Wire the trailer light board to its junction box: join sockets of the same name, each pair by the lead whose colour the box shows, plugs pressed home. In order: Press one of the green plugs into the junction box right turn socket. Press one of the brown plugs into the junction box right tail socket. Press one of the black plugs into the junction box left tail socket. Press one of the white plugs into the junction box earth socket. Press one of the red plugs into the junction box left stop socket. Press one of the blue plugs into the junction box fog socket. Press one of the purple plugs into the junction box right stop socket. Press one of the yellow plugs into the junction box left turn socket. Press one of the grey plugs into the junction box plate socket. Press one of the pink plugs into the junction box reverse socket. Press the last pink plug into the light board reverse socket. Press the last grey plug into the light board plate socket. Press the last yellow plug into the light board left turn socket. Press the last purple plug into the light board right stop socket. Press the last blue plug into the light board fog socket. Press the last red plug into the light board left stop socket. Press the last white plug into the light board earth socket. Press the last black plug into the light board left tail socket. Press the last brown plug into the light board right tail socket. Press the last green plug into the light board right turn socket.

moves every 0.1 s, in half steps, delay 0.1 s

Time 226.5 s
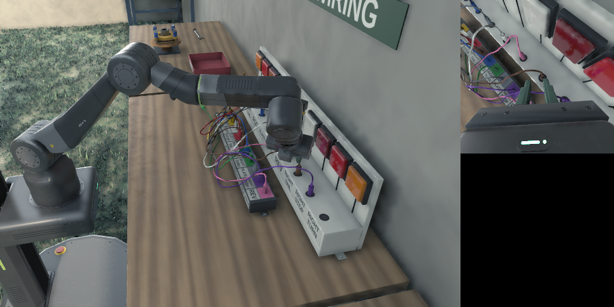C535 R539642452526584548588500453024e439578453

R425464582477544517500
R429484592476544519500
R434494599478544520500
R436500604482544522500
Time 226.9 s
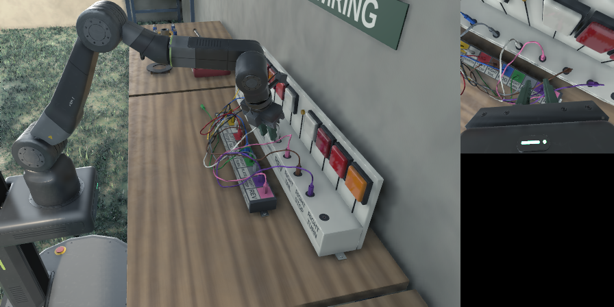C535 R525635467527592527570500429024e421558469

R436502604484544526500
R436502604486544527500
R435500606489546526500
R435502606492546528500
